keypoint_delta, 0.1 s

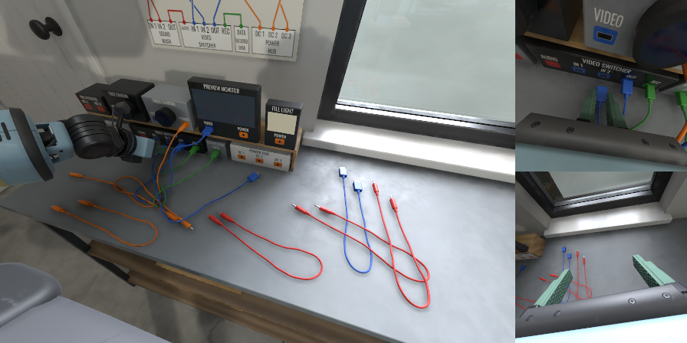R 432 169 155, 10 71 70, 99 1 -15, 110. L -297 402 485, 21 71 67, 96 0 -29, 19. Base. Head 17 46. Camera 433, 0 72 70, 100 0 0

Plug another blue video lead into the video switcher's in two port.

R500500500 L500499503482498507518498497 B500500500
